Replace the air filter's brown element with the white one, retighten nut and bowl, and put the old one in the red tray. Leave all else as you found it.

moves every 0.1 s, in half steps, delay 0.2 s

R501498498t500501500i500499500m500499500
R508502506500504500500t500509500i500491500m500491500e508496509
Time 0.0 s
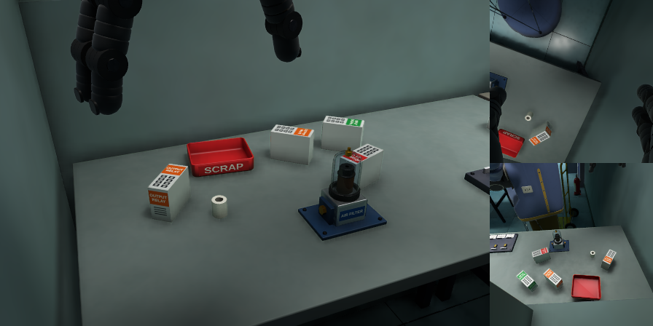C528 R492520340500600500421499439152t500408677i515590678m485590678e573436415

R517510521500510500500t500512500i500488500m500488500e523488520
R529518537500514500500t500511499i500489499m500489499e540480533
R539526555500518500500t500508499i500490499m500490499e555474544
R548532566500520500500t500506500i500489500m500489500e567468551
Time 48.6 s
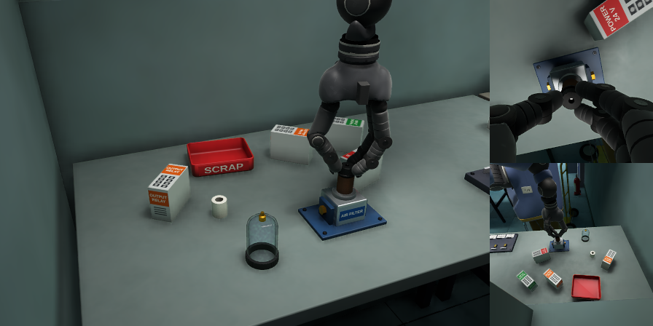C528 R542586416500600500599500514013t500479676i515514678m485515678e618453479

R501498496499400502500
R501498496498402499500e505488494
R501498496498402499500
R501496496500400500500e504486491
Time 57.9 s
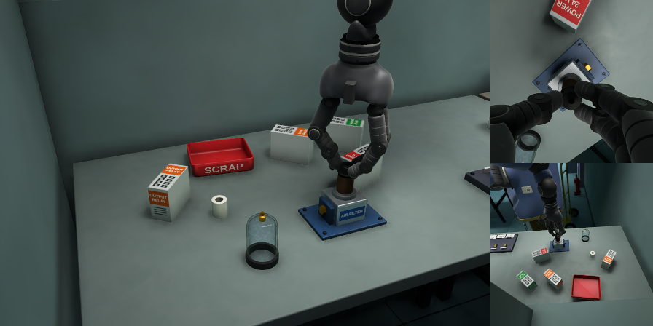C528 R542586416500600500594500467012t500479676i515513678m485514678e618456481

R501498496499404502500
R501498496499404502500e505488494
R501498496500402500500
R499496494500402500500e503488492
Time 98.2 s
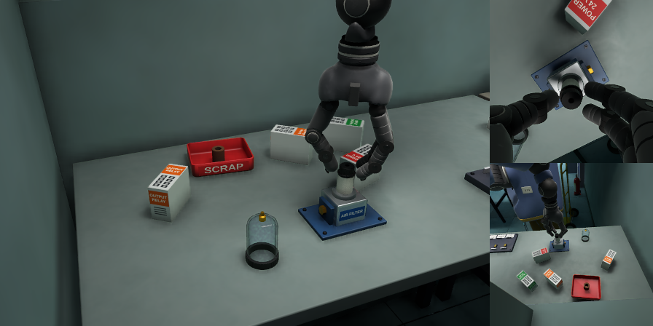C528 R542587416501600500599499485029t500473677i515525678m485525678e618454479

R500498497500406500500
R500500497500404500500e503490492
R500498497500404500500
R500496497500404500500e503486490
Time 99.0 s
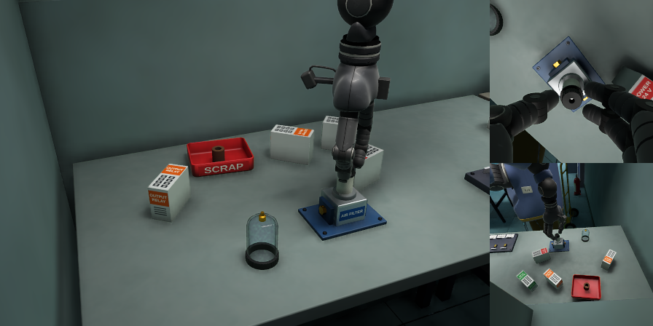C528 R542587416500600500529500596029t500473677i515525678m485525678e618447474

R501498498499406502500
R500498497500406500500e502490491
R500498497500404500500
R500498497500416500500e502490491
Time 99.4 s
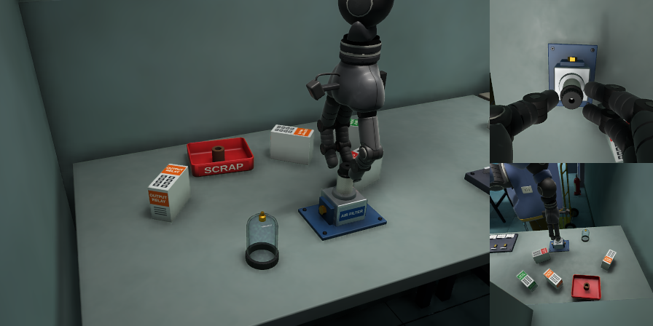C528 R542587416500600500459500591029t500473677i515525678m485525678e619444472

R500498497500452500500
hold
hold
R500498497500500500500t500502500i500499501m500498500
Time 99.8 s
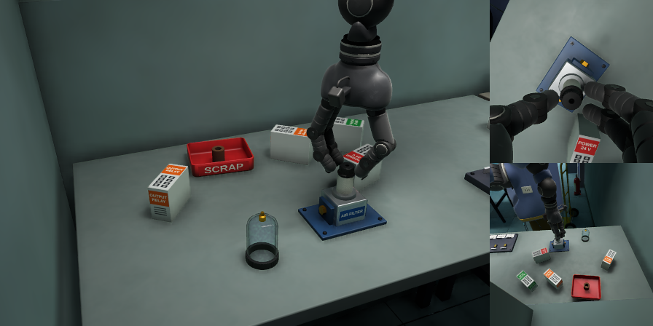C528 R542587416500600500421500562029t500473677i515525678m485525678e619442469

Rt500506500i500496500m500495500
R500498497i500495500m500495500
Rt500506500i500494500m500495500
Rt500501500i500495500m500495500
Ri500495500m500495500
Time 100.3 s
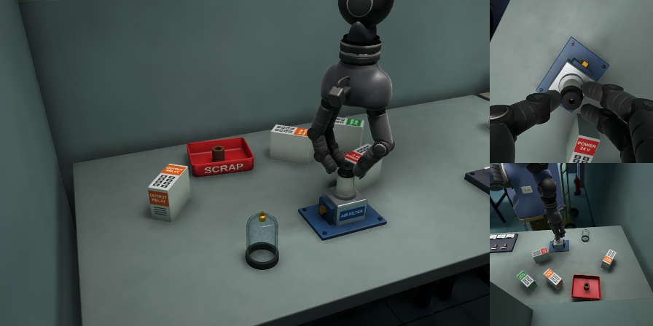C528 R542587416500600500421500561022t500477677i515522678m485522678e619442470

Rt500500499i500495500m500494500
Ri500495500m500494500
Ri500495500m500499500
Rt500505499i500498499m500497499
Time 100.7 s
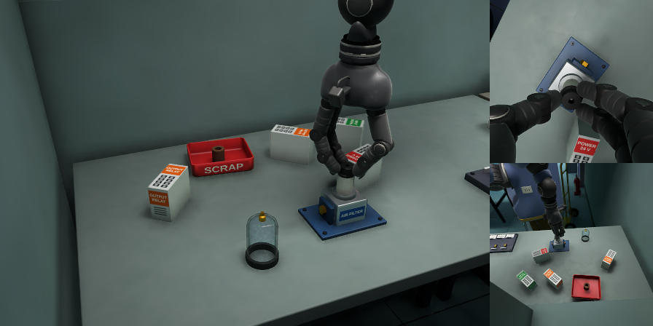C528 R542587416500600500421500561016t500477677i515515678m485516679e619442470

Rt500510497i500495498m500494497
Rt500512495i500493496m500491496
Rt500510497i500494497m500492497
R500498497500520500500i500493497
R500498497500548500500
R500498497501572498500e499512512
R500498497501588498500t500510496i500492497m500491497
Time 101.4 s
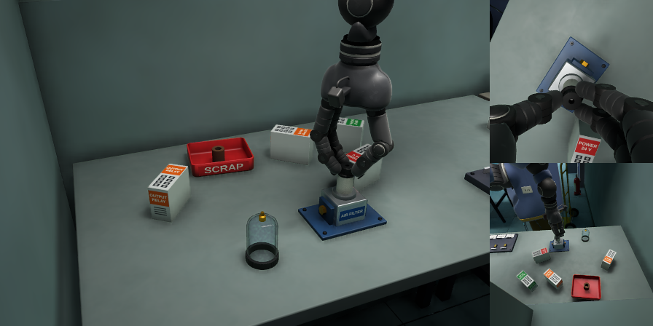C528 R542587416500600500425500566013t500479677i515514678m485515678e619442470

R500498497500596500500t500512495i500491496m500490496e500514513
R500498497502598501500t500513495i500490496m500489496
R500498497502600501500
R500498497500598500500e502518514
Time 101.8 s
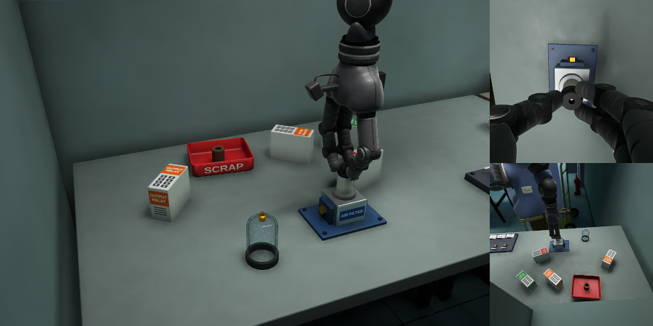C528 R542587416500600500477500597013t500479677i515514678m485515678e619445472

R500496497500598500500
R500496497501598498500
R500498497501598498500e499518514
R500498497502598501500
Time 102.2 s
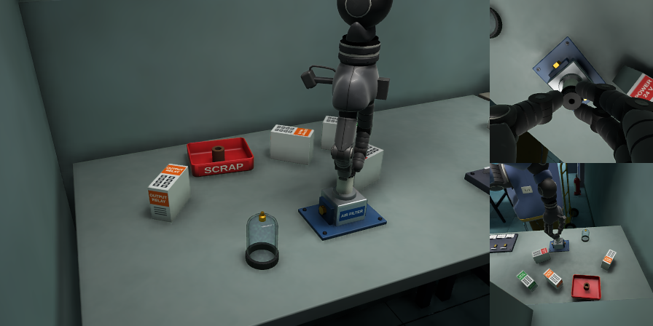C528 R542587416500600500548500588012t500480676i515514678m485515678e619448475

R501496496502598501500e502514511
R501498496501600498500
R501498496501600498500e499516512
R501498496500598500500
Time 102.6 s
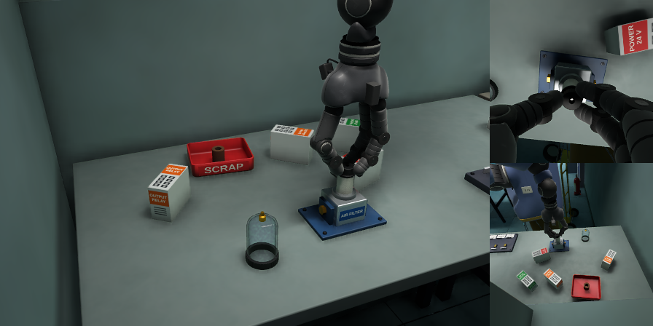C528 R542587416500600500594500533012t500479676i515514678m485514678e619451477

R501498496502598501500e502516514
R501498496503598500500
R499498494501600498500e499516512
R498498496500600500500
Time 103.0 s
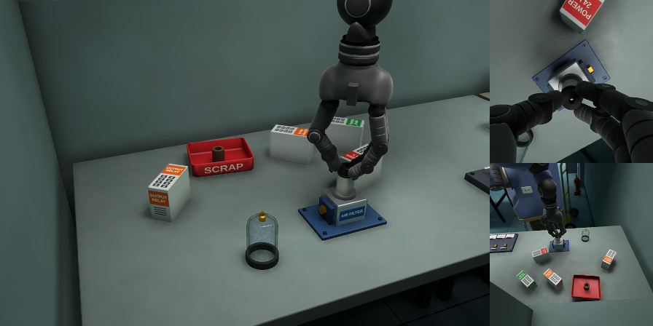C528 R542587416500600500592500461012t500479676i515514678m485514678e619454480

R501498496500598500500e503516512
R499498494500598500500
R499498494500596500500
R498496496501594498500e500514510
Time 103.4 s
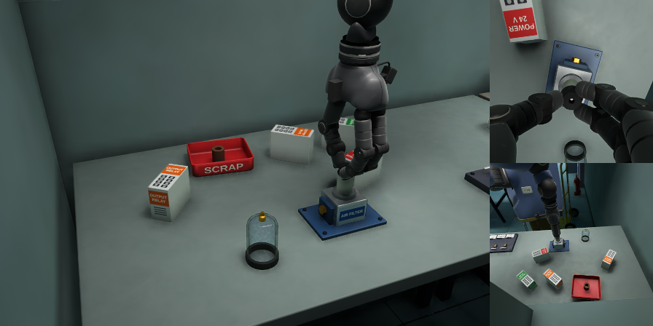C528 R542587416500600500542500409012t500479676i515514678m485514678e618457482

R498498496501594498500
R498498496502594501500e500512507
R498498496502594501500
R498498496500594500500
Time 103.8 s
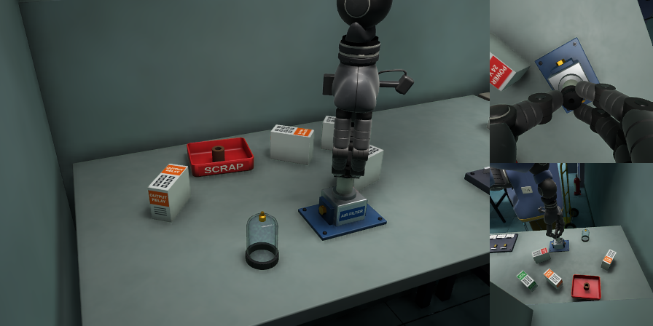C528 R542587416500600500472500404012t500479677i515514678m485514678e618460483

R498498496500596500500e502516511
R500498497500594500500
R498498496500594500500e501514508
R498498496500594500500
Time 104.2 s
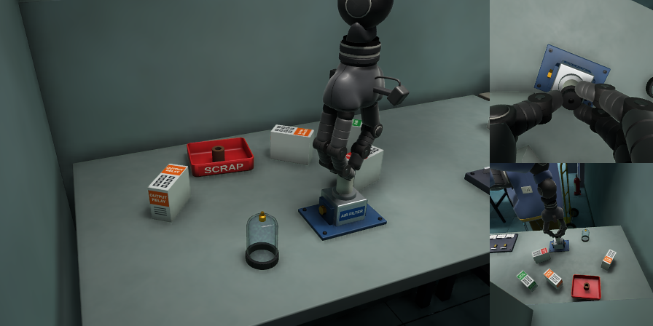C528 R542587416500600500416500445012t500479677i515514678m485514678e617463485

R500498497501594498500
R500498497500576500500e501512506
R500498497500540500500
hold
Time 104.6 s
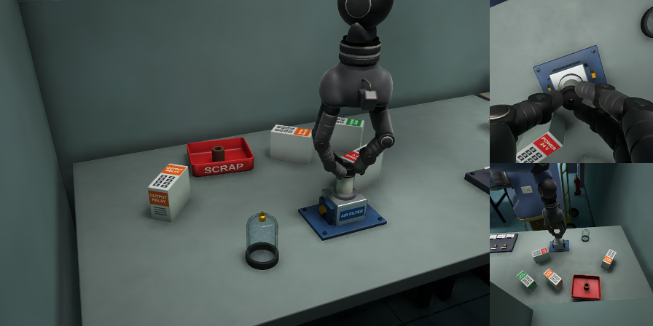C528 R542587416500600500401500512012t500479677i515514678m485514678e617466487

Rt500509497i500493497m500493497
R500498497500500500500
hold
Rt500505499i500496499m500496499
Rt500501500i500499500m500499500
R500496497502498501500t500499500i500501500m500501500
R500498497502496501500t500498500i500503500m500502500
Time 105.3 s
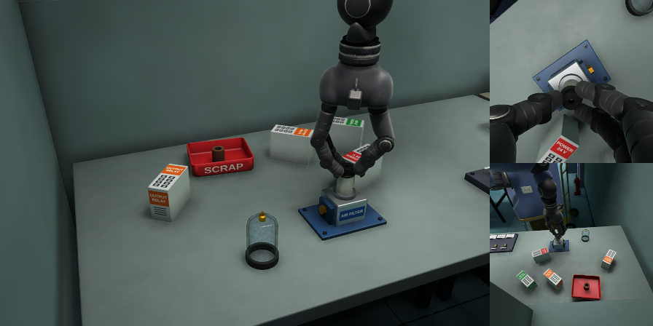C528 R542587416500600500404500530013t500478677i515514678m485514678e617466487

R500498497500476500500t500497499i500504499m500504499
R500498497498440499500t500493500i500510500m500510500
R500498497500414500500t500495500m500511500e504492495
R500498497500406500500t500499500m500506500
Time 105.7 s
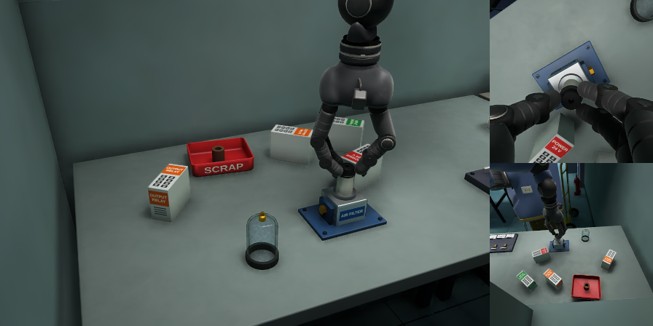C528 R542587416500600500401500516020t500475677i515517678m485517678e617466487

R501498496500404500500i500502500e502490494
R500498497500404500500
R500498497500404500500e504490495
R500498497500404500500
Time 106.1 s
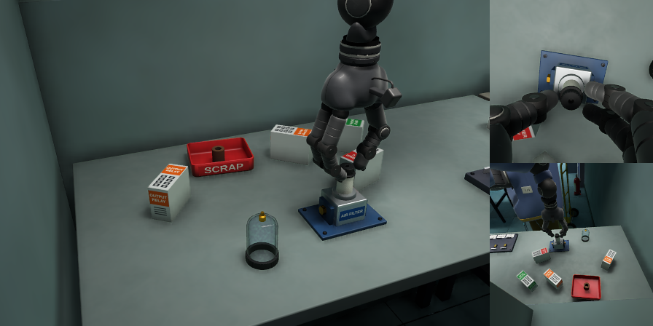C528 R542587416500600500414500449030t500473677i515525678m485525678e617463486

R500498497500404500500e505488494
R500498497500404500500
R500498497500404500500e504490495
R500498497500404500500
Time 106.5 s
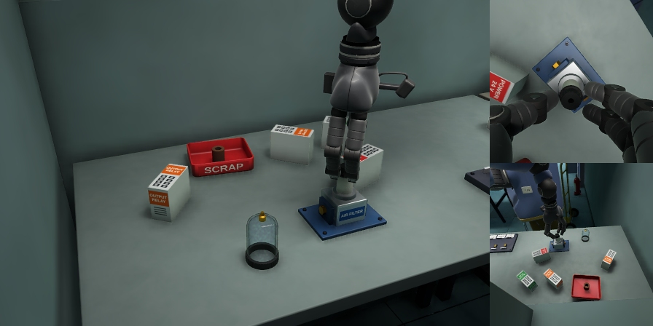C528 R542587416500600500469500405030t500473677i515525678m485525678e618461484

R500498497500404500500e503488492
R500498497498404499500
R500498497500404500500e503488492
R500498497500404500500
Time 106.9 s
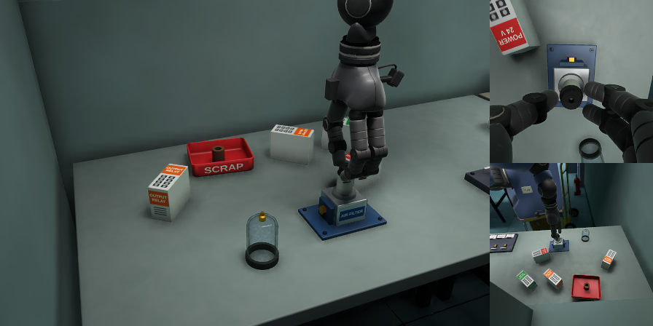C528 R542587416500600500540500408030t500473677i515525678m485525678e618458482

R500496497500404500500e503488492
R500498497500404500500
R500498497500404500500e503488492
R500498497500404500500
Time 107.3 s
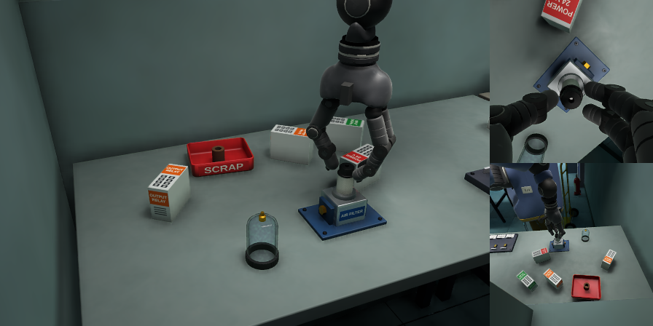C528 R542587416500600500590500457030t500473677i515525678m485525678e618455480

R500496497500404500500e505488494
R500498497500404500500
R500498497498404499500e503488492
R500498497498404499500
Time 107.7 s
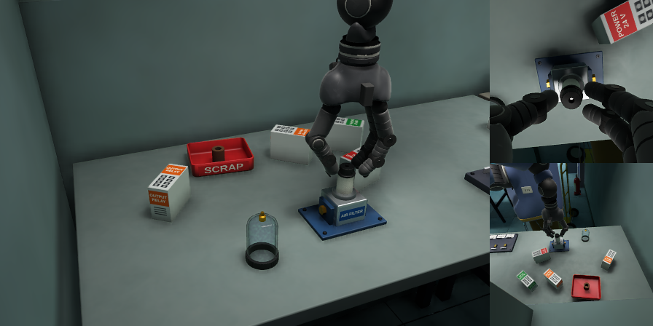C528 R542587416500600500596500527030t500473677i515525678m485525678e618452478

R500498497499404502500e503488492
R500498497499406502500
R500498497500404500500e502488491
R500498497500404500500
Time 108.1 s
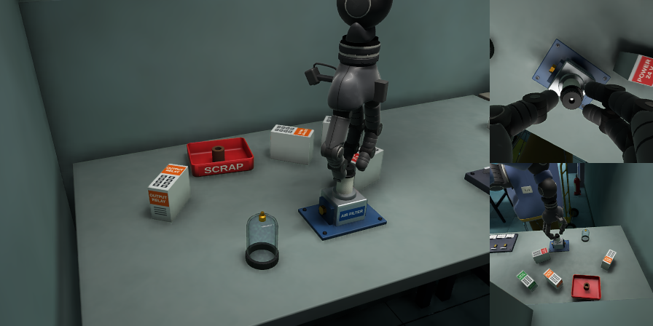C528 R542587416500600500555500584030t500473677i515525678m485525678e618449475

R500498497500404500500e504488491
R500498497500404500500
R500498497500406500500e503488490
R500498497498404499500
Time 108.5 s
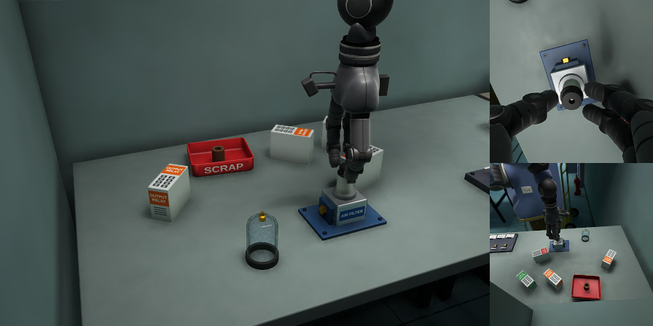C528 R542587416500600500486500599030t500473677i515525678m485525678e619446473

R500496497498404499500e503488492
R498498499500430500500
R500498497500468500500
R501498496500492500500
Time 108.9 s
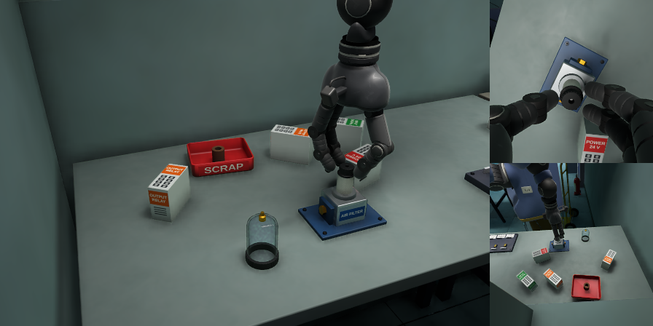C528 R542587416500600500426500567030t500473677i515525678m485525678e619443470

R500498497
Rt500501500i500499500m500499500
R500498497t500505500i500495500m500495500
Rt500505500
Rt500505500i500495500m500495500
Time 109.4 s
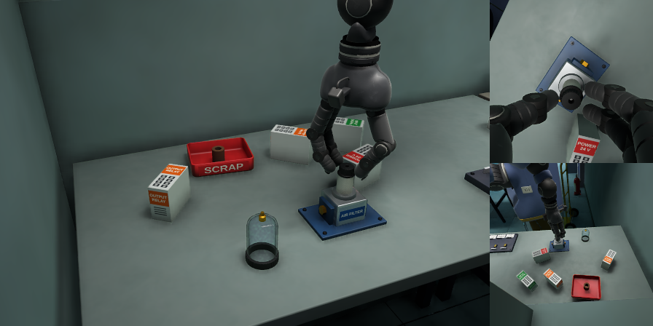C528 R542587416500600500421500562029t500473677i515525678m485525678e619442470

Rt500505500i500495500m500495500
Rt500500499i500495500m500495500
Rt500499500i500495500m500495500
Ri500495500m500495500
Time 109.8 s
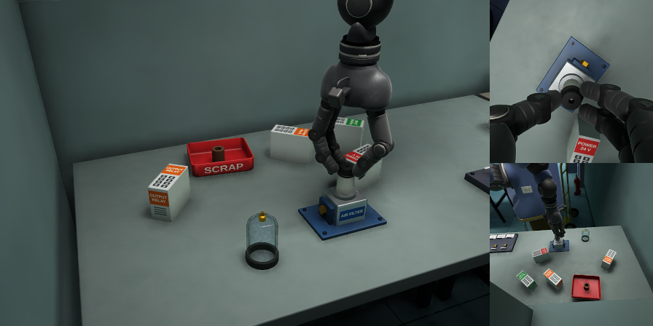C528 R542587416500600500421500562019t500478677i515519678m485519678e619442470

Ri500495500m500495500
Rt500504499i500498499m500498499
Rt500509497i500496498m500496498
Rt500513495i500492496m500492496
Rt500513495i500491496m500491496
R500498497500518500500t500513495i500490496m500490496
R500498497500544500500
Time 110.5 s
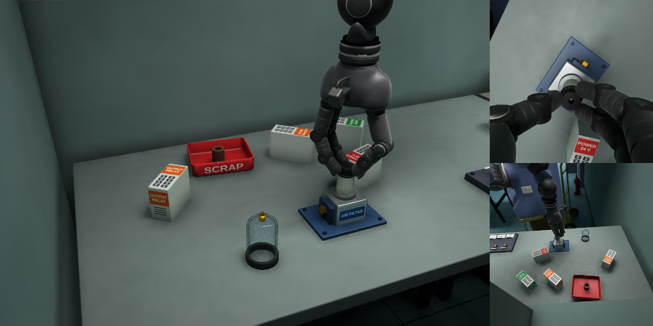C528 R542587416500600500421500562013t500479676i515514678m485515678e619442470

R500496497500570500500e503510510
R500496497500588500500
R500498497503596500500
R500498497501598498500e499516514
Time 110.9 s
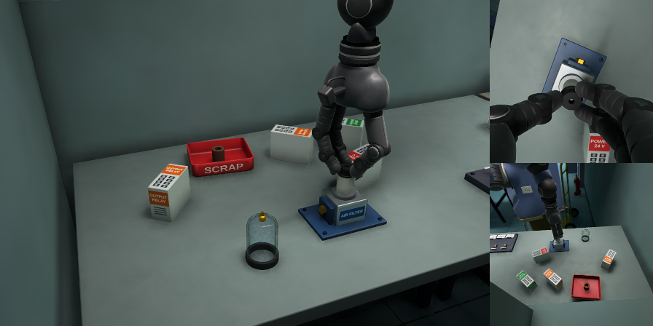C528 R542587416500600500443500582012t500479676i515514678m485515678e619443471

R500496497500598500500
R500496497502598501500
R500498497502600501500e500516513
R500496497500600500500
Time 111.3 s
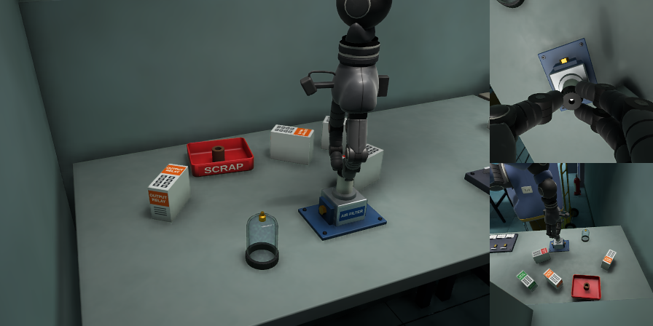C528 R542587416500600500511500599012t500479676i515514678m485515678e619447474

R500496497500598500500e500516513
R500498497501598498500
R501498496501598498500e499514512
R501496496502598501500
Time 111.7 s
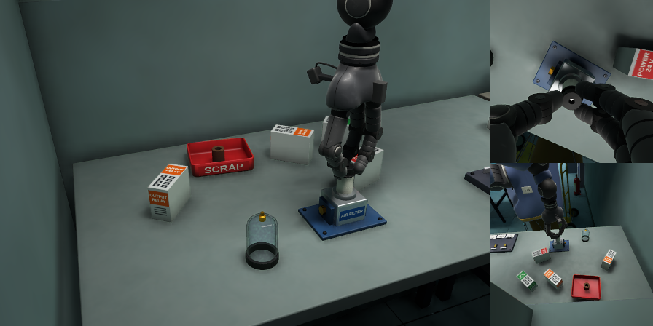C528 R542587416500600500575500566012t500479676i515514678m485515678e619450476

R501496496502598501500
R501498496500598500500e500516513
R500498497501600498500
R499498494501600498500
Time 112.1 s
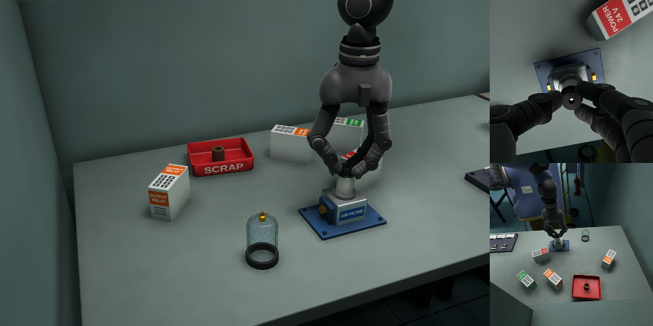C528 R542587416500600500600500498012t500479676i515514678m485515678e618453479

R499496494500598500500e503518512
R500496497500598500500
R501496496500598500500e503516510
R499496494501598498500
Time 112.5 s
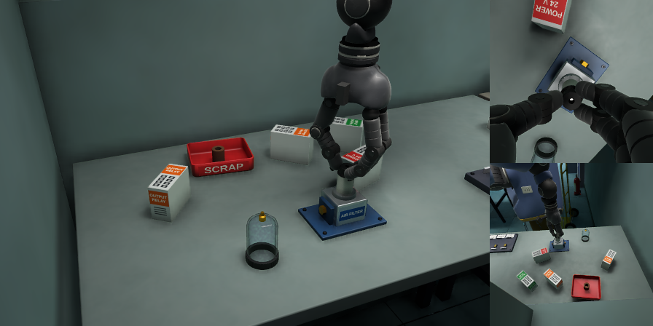C528 R542587416500600500573500431012t500479676i515514678m485514678e618456481

R498498496501598498500
R498498496502596501500e500514510
R498496496502594501500
R498498496500594500500e501514508
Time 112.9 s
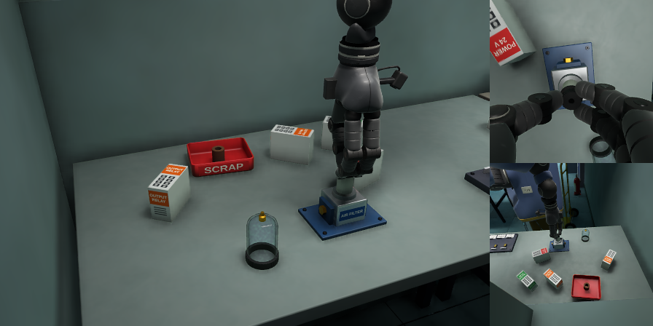C528 R542587416500600500508500400012t500479676i515514678m485514678e618459483

R498498496500594500500
R498496496500594500500
R498498496500594500500e500514507
R498498496501594498500
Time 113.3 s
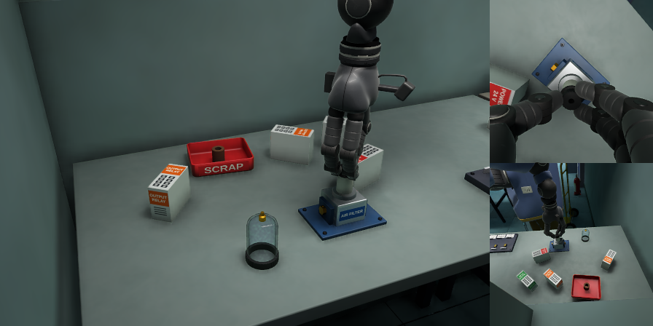C528 R542587416500600500442500419012t500479676i515513678m485514678e618462484

R498496496501596498500
R500496497500594500500e503516510
R500498497502594501500
R500498497502580501500
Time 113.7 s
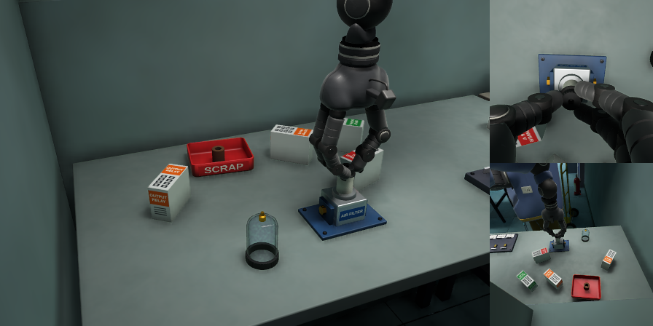C528 R542587416500600500403500476012t500479676i515513678m485514678e617465486

R500496497500544500500
hold
hold
hold
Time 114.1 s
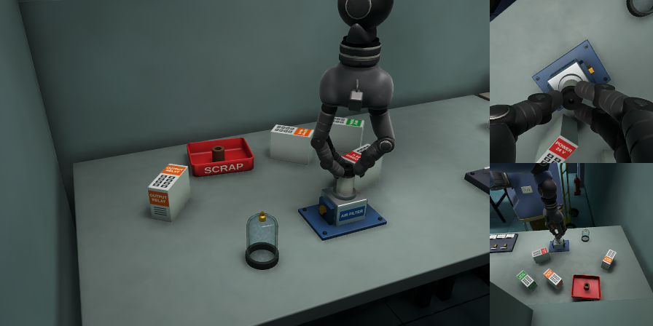C528 R542587416500600500404500530012t500479676i515513678m485514678e617467487

hold
hold
R498496496
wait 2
Rt500507498i500494498m500494498
Rt500501500i500499500m500499500
R500496497500496500500t500499500i500501500m500501500
R500496497500488500500t500498500i500503500m500503500e506494499
R500498497500456500500t500497500i500504500m500504500
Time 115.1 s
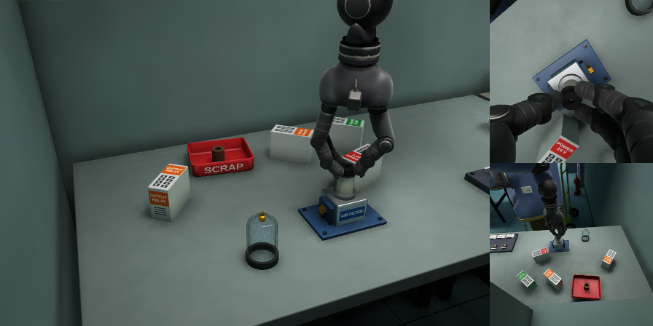C528 R542587416500600500405500530013t500478677i515514678m485515678e616467487

R500498497500422500500t500494500i500509500m500509500
R500498497500406500500t500494500i500509500e505492496
R500498497500404500500t500498500
R501498496500404500500t500502500e505488494
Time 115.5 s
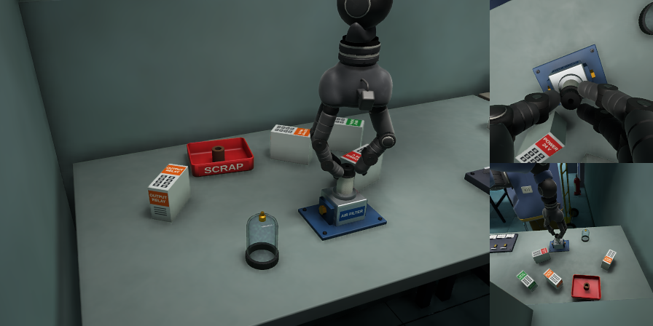C528 R542587416500600500400500498022t500474677i515518678m485519678e617465487

R500498497500404500500
R500498497500404500500e505490496
R500498497498404499500
R500498497498404499500e504488495
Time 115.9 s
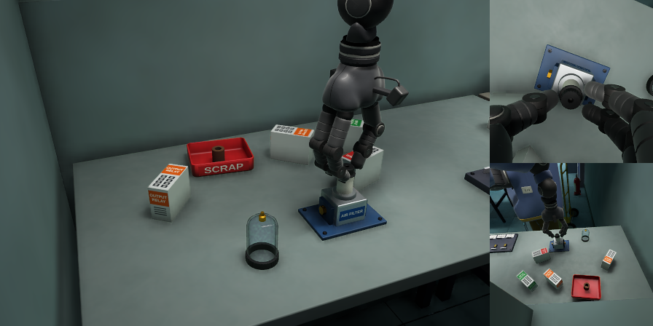C528 R542587416500600500426500433029t500473677i515525678m485525678e617462485

R500498497500404500500
R500498497500404500500
R500498497500404500500e505490494
R500498497500404500500
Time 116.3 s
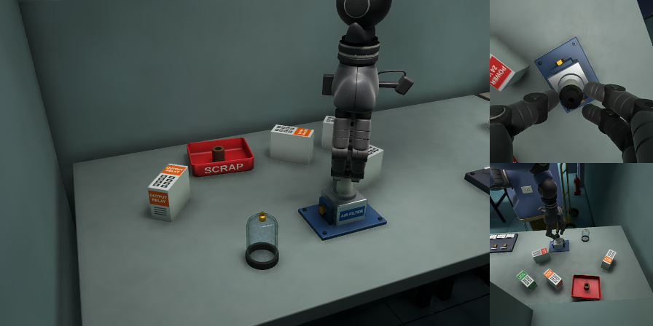C528 R542587416500600500488500401029t500474677i515525678m485525678e617459483

R501498496500404500500e505486494
R500498497500404500500
R500496497500404500500e505488494
R500498497500404500500
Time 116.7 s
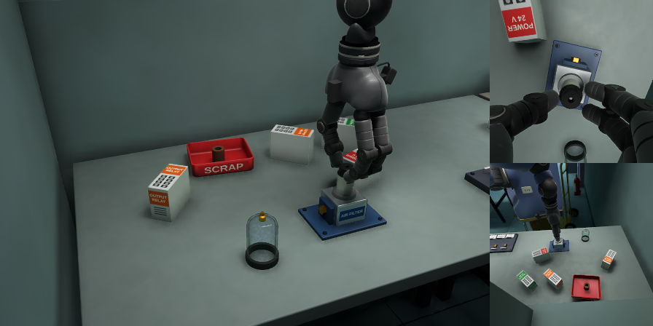C528 R542587416500600500557500418029t500474677i515525678m485525678e618457481

R500498497500404500500e505488494
R500498497498404499500
R500496497498404499500e505488494
R498498499499404502500
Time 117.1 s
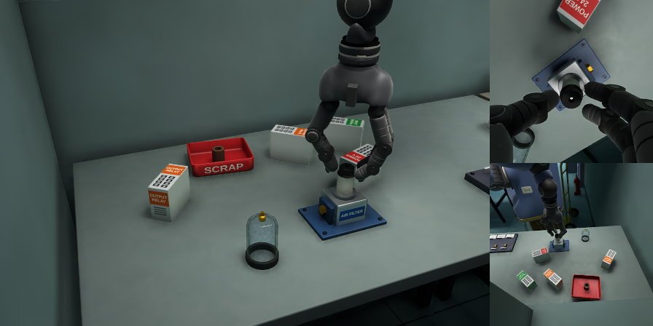C528 R542587416500600500597500475029t500474677i515525678m485525678e618454479

R500498497499404502500e505486494
R500498497500404500500
R500498497500404500500
R500498497500404500500e504490491
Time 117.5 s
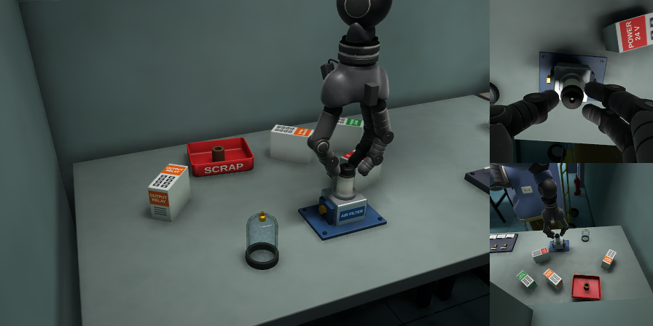C528 R542587416500600500589500545029t500474677i515525678m485525678e618451477

R501498498500404500500
R500498497500404500500e504486491
R500498497500404500500
R500496497500406500500e503488492
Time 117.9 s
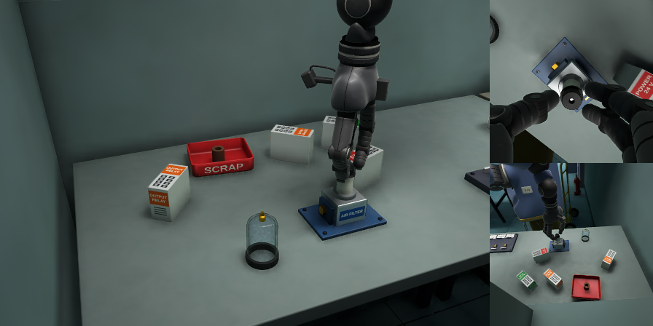C528 R542587416500600500537500593029t500474677i515525678m485525678e618448474

R500498497498406499500
R500498497498404499500e503488492
R500498497500402500500
R500496497500416500500
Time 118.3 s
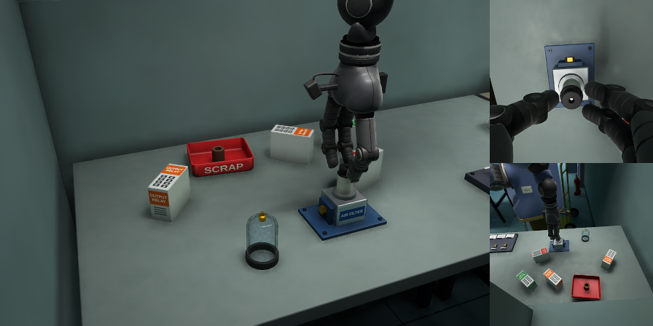C528 R542587416500600500468500595029t500474677i515525678m485525678e618445472

R500498497500452500500e504496498
hold
hold
hold
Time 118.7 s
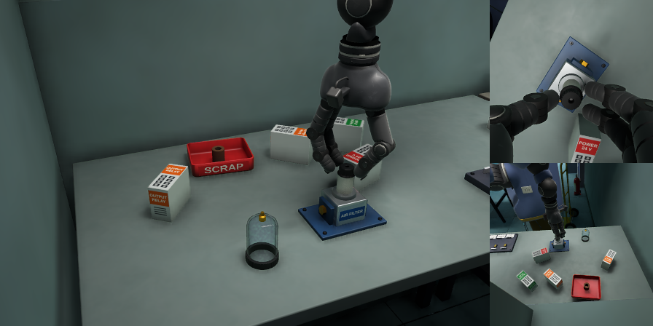C528 R542587416500600500421500562029t500474677i515525678m485525678e619442470

hold
hold
R500500497
hold
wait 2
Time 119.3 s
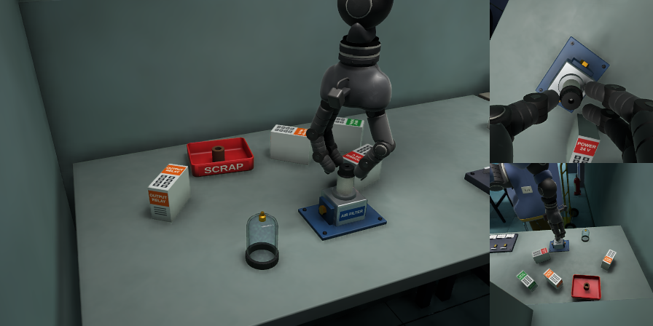C528 R542587416500600500421500562029t500474677i515525678m485525678e619442470

Rt500506500i500495500m500495500
hold
Rt500506500i500494500m500495500
Rt500500499i500494500m500495500
Ri500494500m500495500
Rt500500499i500494500m500495500
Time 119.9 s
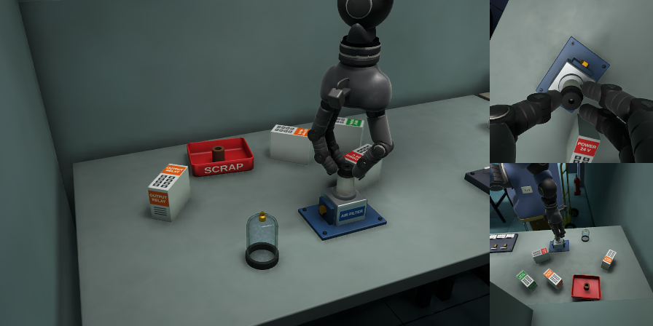C528 R542587416500600500421500562020t500478677i515520678m485520678e619442470

Ri500494500m500495500
Ri500494500m500495500
Ri500498499m500498499
Rt500509497i500493497m500494497
